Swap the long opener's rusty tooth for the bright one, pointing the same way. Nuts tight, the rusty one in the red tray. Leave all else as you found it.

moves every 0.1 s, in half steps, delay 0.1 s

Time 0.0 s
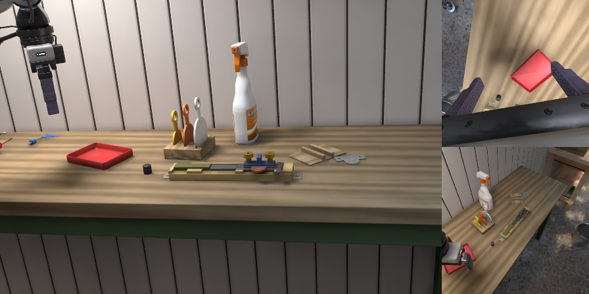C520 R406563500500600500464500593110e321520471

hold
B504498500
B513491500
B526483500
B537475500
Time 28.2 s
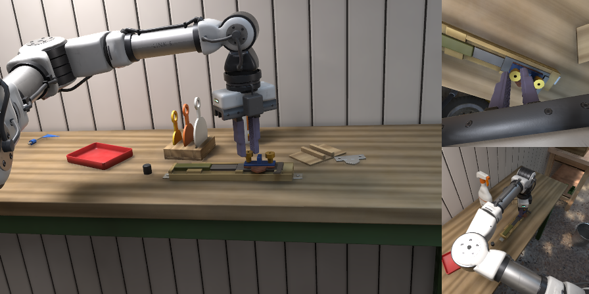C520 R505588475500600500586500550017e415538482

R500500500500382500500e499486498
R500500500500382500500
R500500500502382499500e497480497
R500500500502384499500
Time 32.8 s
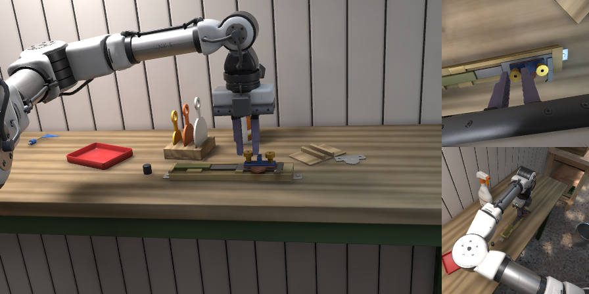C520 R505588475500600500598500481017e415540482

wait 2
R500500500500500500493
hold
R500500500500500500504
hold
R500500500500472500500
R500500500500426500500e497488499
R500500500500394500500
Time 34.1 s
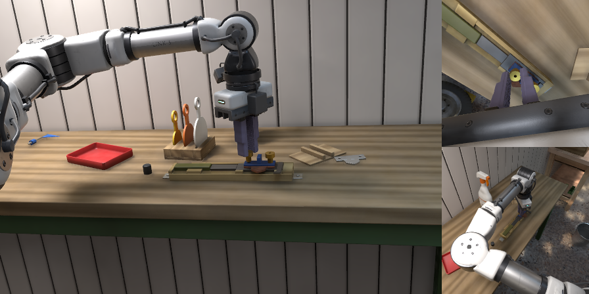C520 R505588475500600500567500574017e415537482

R500500500500382500500e501480497
R500500500500382500500
R500500500500380500500e501482497
R500500500500380500500
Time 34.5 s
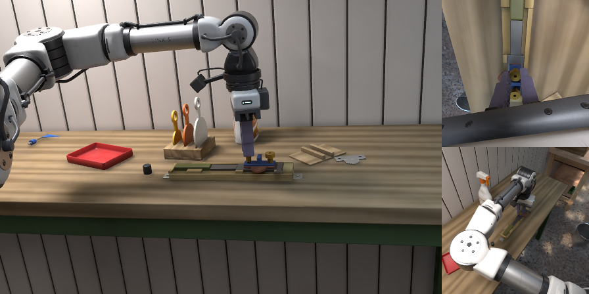C520 R505588475500600500485500599017e415533482

R500500500500382500500e503482497
R500500500500382500500
R500500500500382500500e500478496
R500500500500382500500
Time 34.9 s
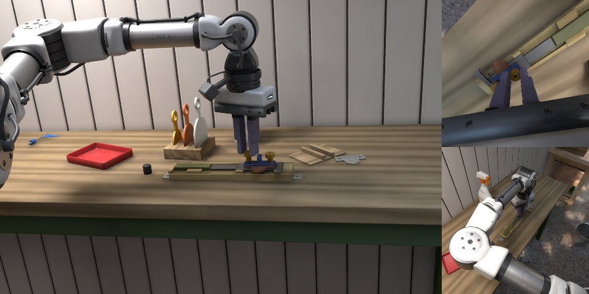C520 R505588475500600500413500550017e415529481

R500500500500382500500e498476495
R500500500500382500500
R500498500502382499500e501472493
R500498500502382499500
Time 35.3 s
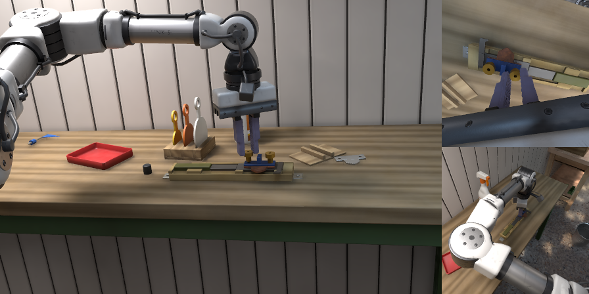C520 R505588475500600500407500464017e415525480

R500496500499382498500e500470491
R500498500499408498500
R501498502500454500500
hold
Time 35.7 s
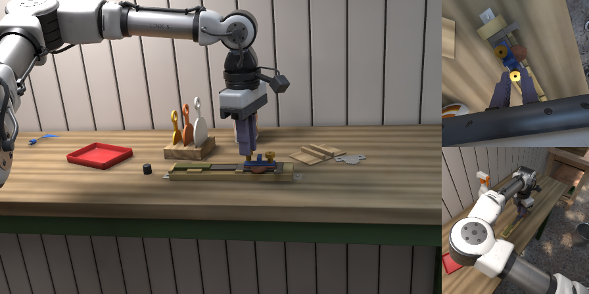C520 R505588475500600500455500411017e415519478

R500500500
hold
hold
R500488500
R499478498500506500500
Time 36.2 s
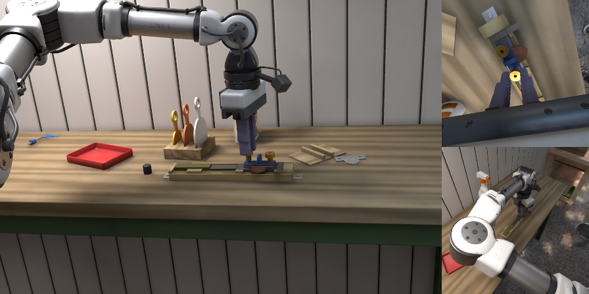C520 R505588475500600500456500410017e415519478

R496474491500538500500
R491476484500572500500e489502500
R487484477500586500500e486506502
R485494472500588500500e486512504
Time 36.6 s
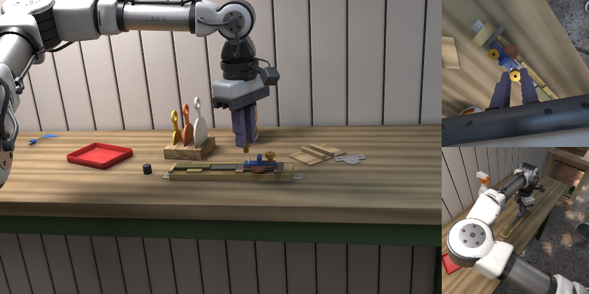C520 R504582472500600500427500431017e414518478

R482502469500590500500e485518505
R482506469501590502500e487522506
R482508471501590502500e492524506
R483514472498590501500e490526507
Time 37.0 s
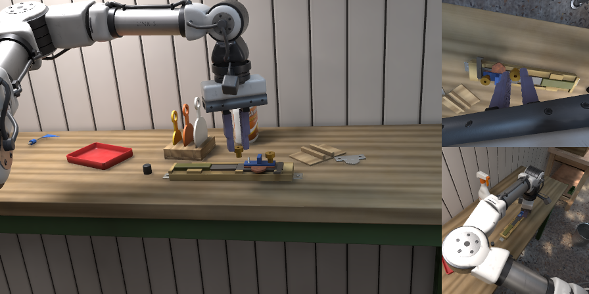C520 R500583466500600501400500492017e410522479

R487520475498590501500e490528507
R488526479500588500500e494532507
R492532486500588500500e494534507
R497536493500584500500e501534506
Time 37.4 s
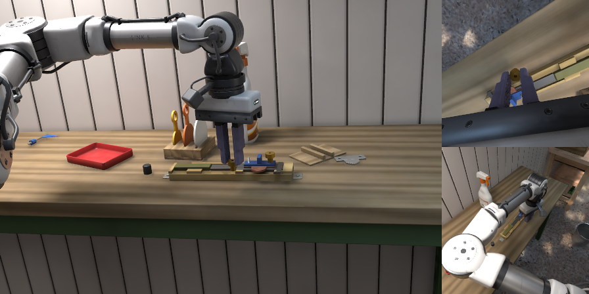C520 R497587461500600500417500556017e408528481

R498538496500570500500e504532505
R499536498501552502500e500522504
R500528500500528500500
R500518500500510500500
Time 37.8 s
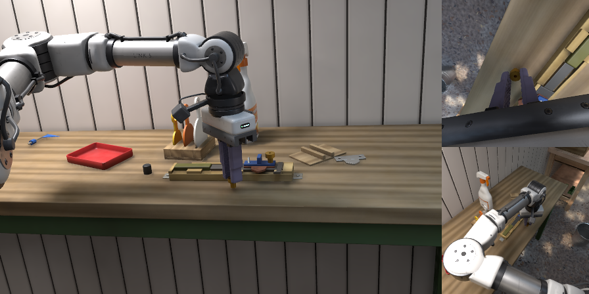C520 R496595460500600500451500587017e408534482

hold
R500504500
hold
hold
R500500500
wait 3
R500500500500500500513
hold
hold
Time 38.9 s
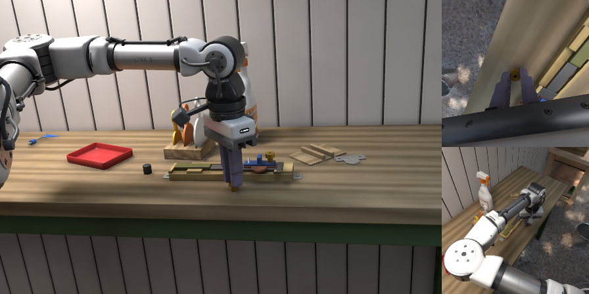C520 R496597460500600500453500588017e409536482

hold
hold
hold
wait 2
R500492500
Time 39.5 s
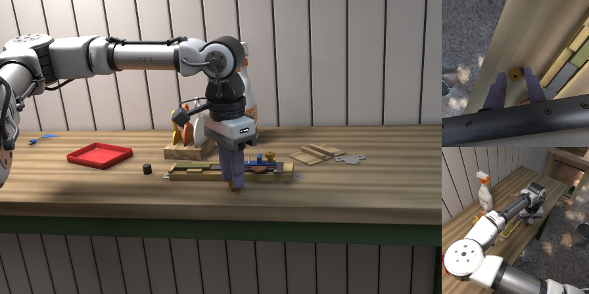C520 R496597460500600500453500588030e409536482

R500484500500506500500
R501476502500538500500
R503472503500574500500e500496500
R507474506500592500500e504498500
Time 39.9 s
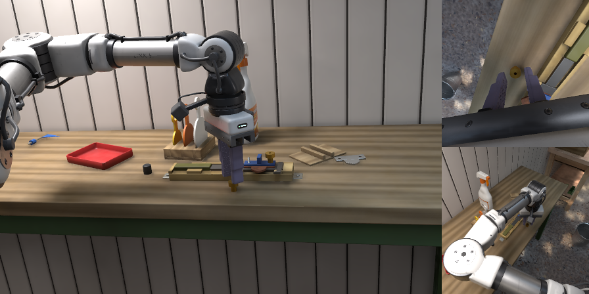C520 R497594460500600500464500593030e408535482

R512476508500594500500e513502501
R516480510500594500500e516506502
R518482511500594500500e516504502
R521484512500594500500e522506501
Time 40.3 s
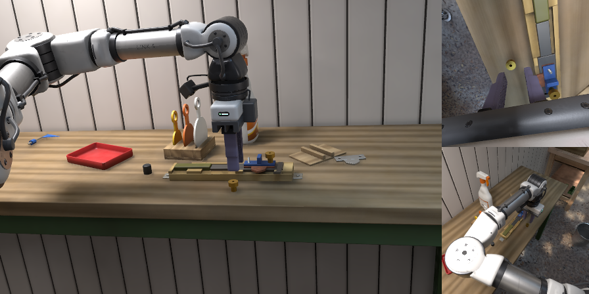C520 R499588462500600500532500595030e410535482

R522486514500594500500e522508501
R523490516500594500500e522508501
R523492516502594499500e522508501
R524494515502594499500e522510501
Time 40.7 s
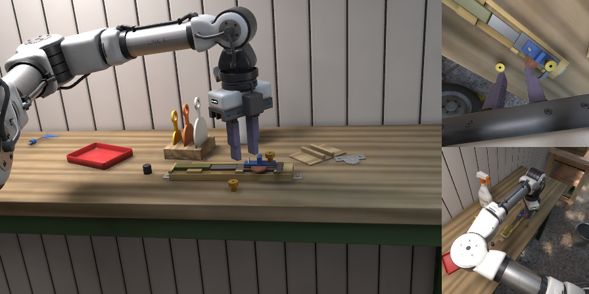C520 R504585465500600500586500551030e415537482

R524496515500594500500e524508500
R524496515500594500500e526508499
R524496515500594500500e522506499
R523498516500594500500e523504498
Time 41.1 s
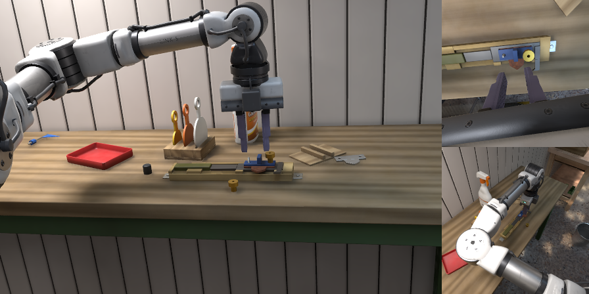C520 R509584468500600500598500483030e420539482

R523498516500592500500e523506498
R522500514502580499500e517508499
R518500511502564499500e513502499
R510500507500536500500e506502499
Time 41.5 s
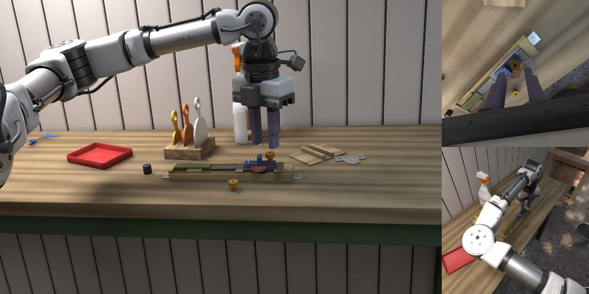C520 R514584472500600500567500426030e425540482

R503500501500512500500
hold
hold
R501512502
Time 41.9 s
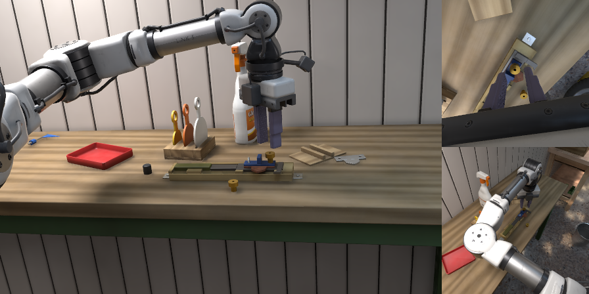C520 R515584472500600501554500416030e426540482

R499524503
R498526501
R500520500
R500512500
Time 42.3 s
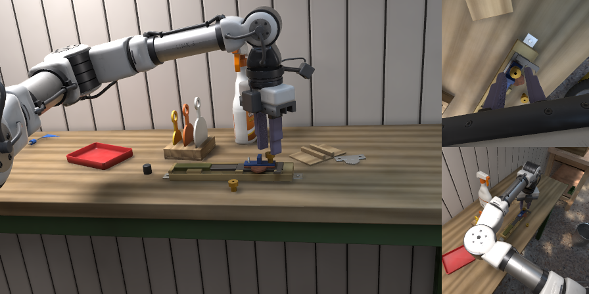C520 R515587473500600501554500416030e426542482

hold
hold
R500500500500500500479
hold
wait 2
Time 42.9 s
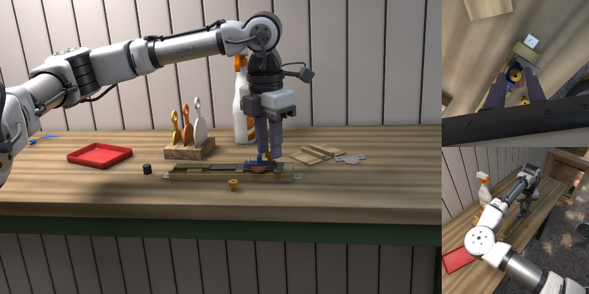C520 R515589473500600501554500416030e426543482

hold
hold
hold
hold
R500500500500450500500e500496500
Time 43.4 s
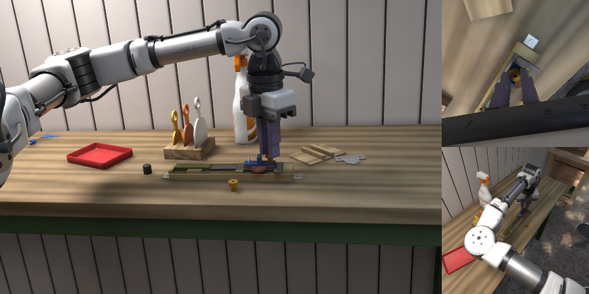C520 R515589473500600501554500416017e426543482

R500500500500402500500
R500500500500386500500e496492500
R500500500500384500500
R500500500500384500500e496490500
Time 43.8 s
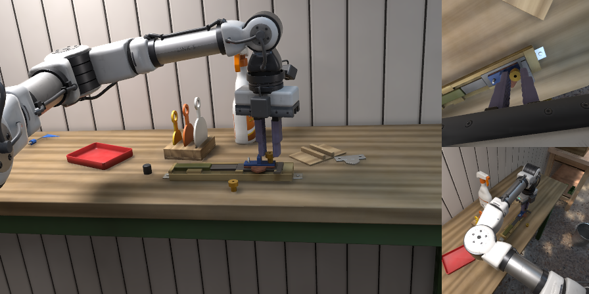C520 R515589473500600500595500468017e426542482

R500500500500384500500
R500500500500384500500e496492500
R500500500500384500500
R500500500500384500500e496492500
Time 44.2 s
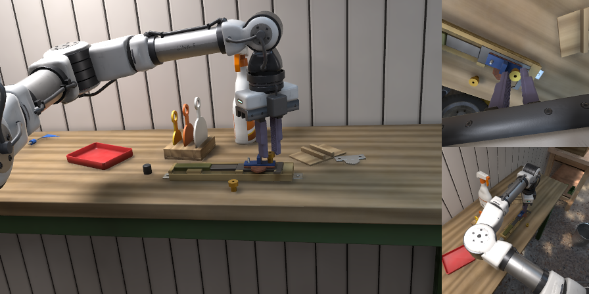C520 R515589473500600500585500552017e426541482

R500500500500384500500
R500500500502384499500e496490500
R500500500502384499500
R500500500500384500500e496492500
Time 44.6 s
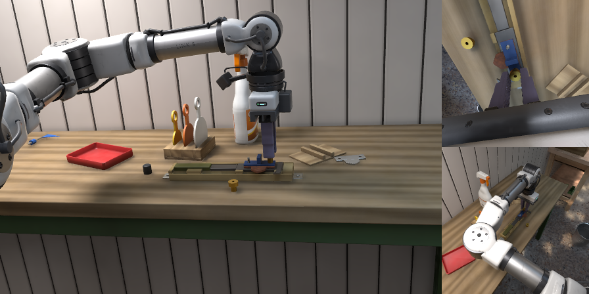C520 R515589473500600500515500599017e426539482

R500500500500384500500
R500500500500384500500e497488499
R500500500500384500500
R500500500500384500500e499486498
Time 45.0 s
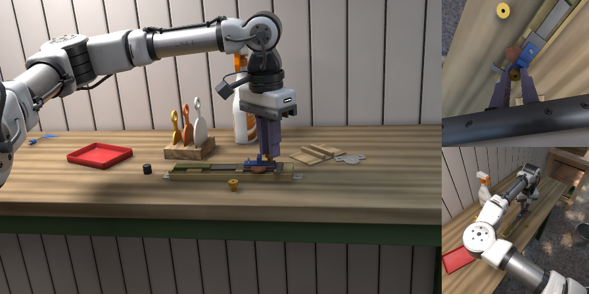C520 R515589473500600500434500575017e425537482

R500500500500384500500
R500500500500384500500e499484498
R500500500500384500500
R500500500500384500500e501484497
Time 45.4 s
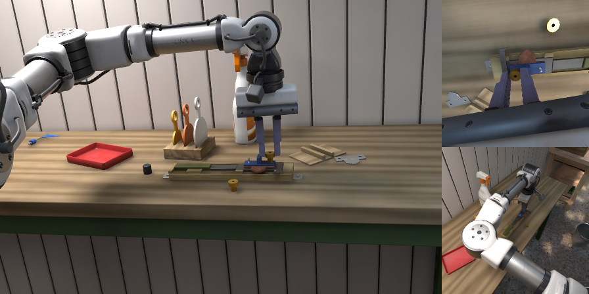C520 R515589473500600500400500497017e425535481

R500500500500384500500
R500500500500384500500e501482497
R500500500500392500510
R500500500500432500508
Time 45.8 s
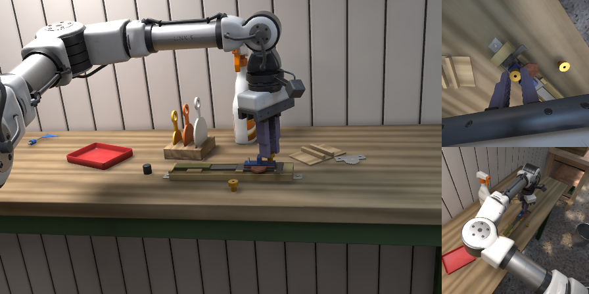C520 R515589473500600500437500422017e425531481

R500500500500474500500
hold
hold
hold
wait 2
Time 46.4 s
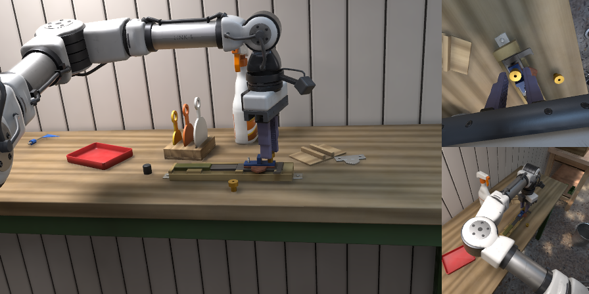C520 R515589473500600500455500411025e425530481

R500500500500550500500e500502500
R500500500500598500500
R500500500501616502500e505516502
R500500500501616502500
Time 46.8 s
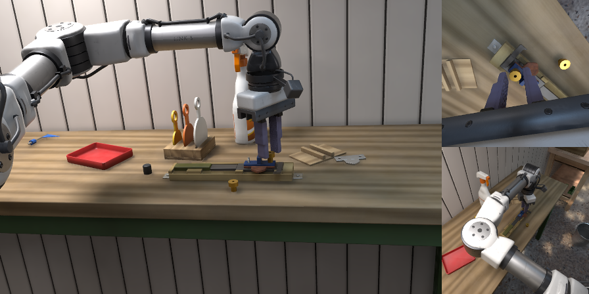C520 R515589473500600500419500441025e425532481

R502500499500616500500e501512502
R500500500500616500500
R500500500500618500500e501514502
R500502500500618500500
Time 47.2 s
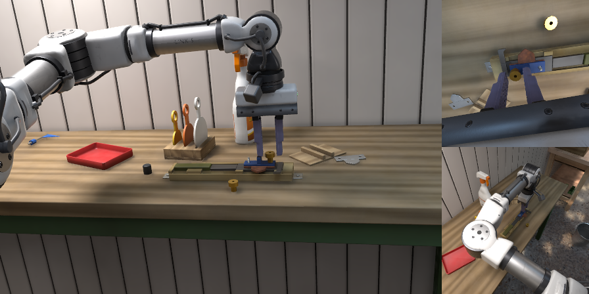C520 R515589473500600500403500524025e425535481

R500500500500616500500e504506500
R500500500501616502500
R500500500501618502500e504508500
R500500500500618500500
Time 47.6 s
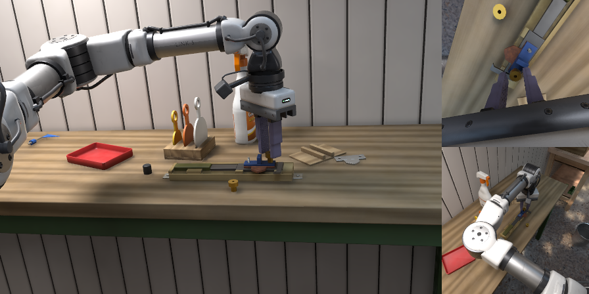C520 R515589473500600500457500590025e425537482

R500500500500616500500e498506501
R500500500500616500500
R500500500500618500500e498508501
R500500500500618500500
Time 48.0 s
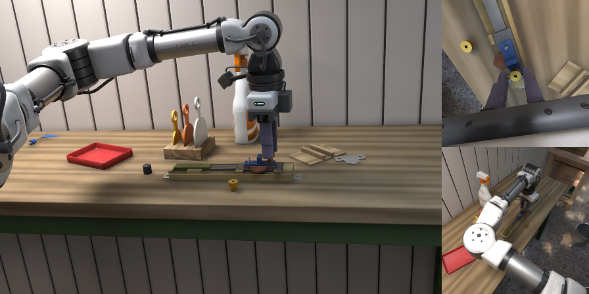C520 R515589473500600500542500591025e426539482

R500500500500616500500e498508501
R500500500500616500500
R500500500500616500500e500502500
R500500500500616500500
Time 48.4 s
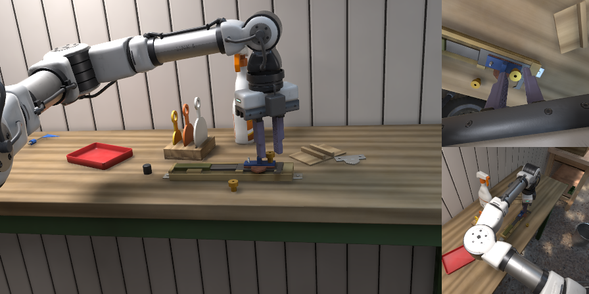C520 R515589473500600500597500526025e426542482

R500500500500618500500e500502500
R500500500500618500500
R500500500500616500500
R500500500500616500500e500504500
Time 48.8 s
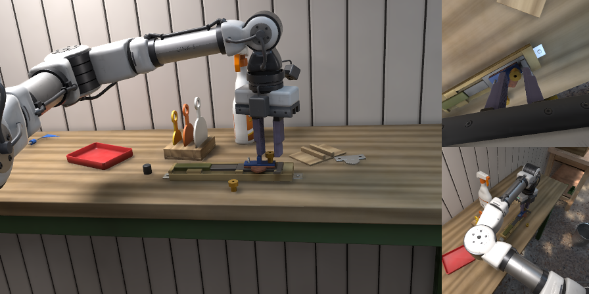C520 R515589473500600500581500442025e426542482

R500500500500618500500
R500500500500610500485e500500500
R500502500500572500500
R498500501500530500500
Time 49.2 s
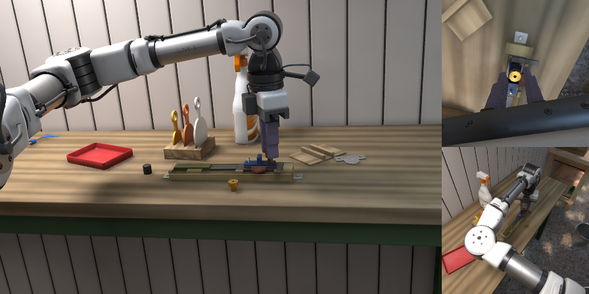C520 R515589473500600500513500401025e426543482

hold
R500500500
R500500500500500500500
hold
R500500500500500500493
hold
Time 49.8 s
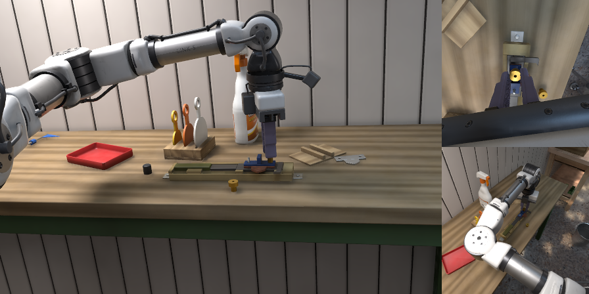C520 R515589473500600500507500400017e426543482

hold
R500500500500450500500
R500500500500402500500e500498500
R500500500500384500500
R500500500500384500500e502490499
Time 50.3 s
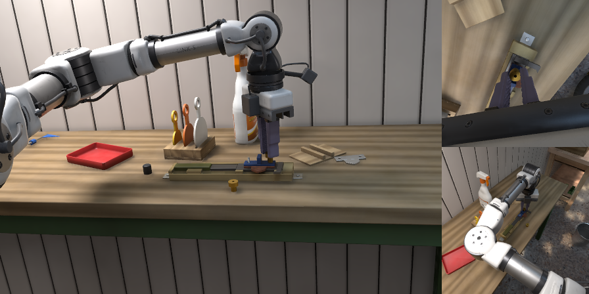C520 R515589473500600500551500414017e426543482

R500500500500382500500
R500500500500382500500e500496500
R500500500500382500500e500494500
R500500500500382500500
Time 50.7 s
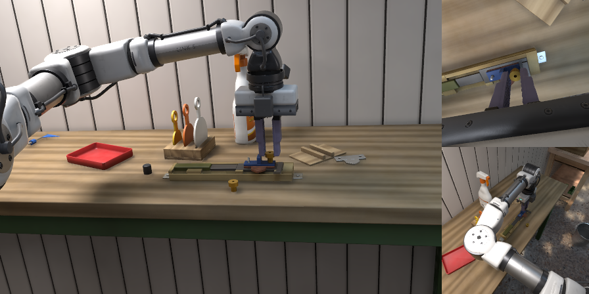C520 R515589473500600500599500485017e426542482

R500500500500382500500e502490499
R500500500500384500500
R500500500500384500500e502490499
R500500500500382500500
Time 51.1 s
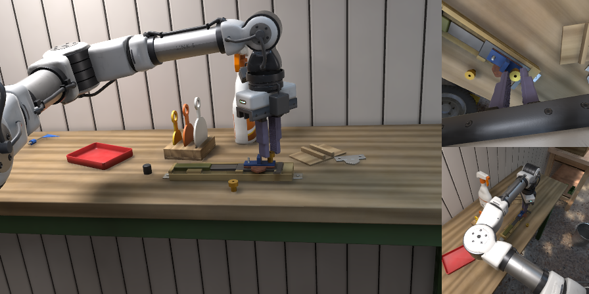C520 R515589473500600500575500566017e426541482

R500500500500382500500e502490499
R500500500500382500500
R500500500500382500500e497488499
R500500500500382500500
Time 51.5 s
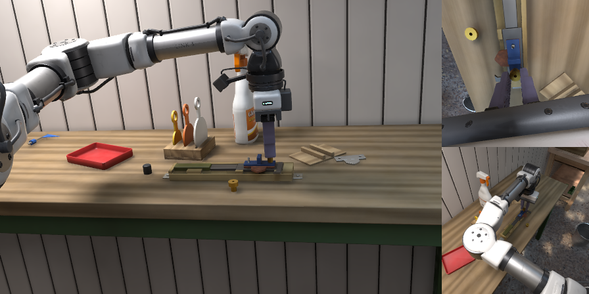C520 R515589473500600500496500600017e425539482

R500500500500382500500e497488499
R500500500500384500500
R500500500500384500500e504488498
R500500500500382500500
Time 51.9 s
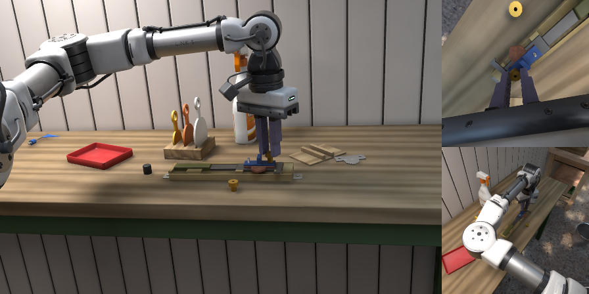C520 R515589473500600500420500560017e425537482

R500500500500382500500e499484498
R500500500500382500500
R500500500500382500500e501484497
R502500499500382500500
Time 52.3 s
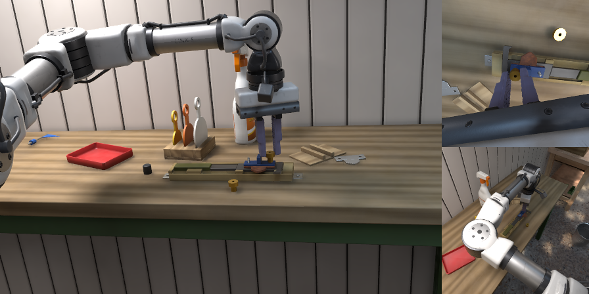C520 R515589473500600500403500476017e425534481

R502500499500382500500e501484497
R500500500500392500510
R500500500499432498509
hold
